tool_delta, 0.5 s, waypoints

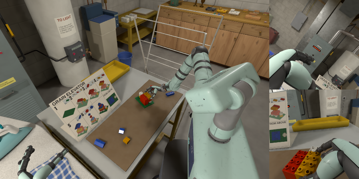R 91 822 829, -65 62 -43, -56 0 83, 39, tips 14 5 105, 13 76 106, 5 38 53. L -241 398 193, 7 13 99, 100 -3 -7, 81, tips 13 10 103, 18 -89 104, 3 -89 105. Base. Camera 893, -1 68 74, 100 1 0

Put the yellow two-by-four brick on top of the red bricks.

R498499503500500500485t497514499i501485500m500500501 L500500500500500500500 B500500500
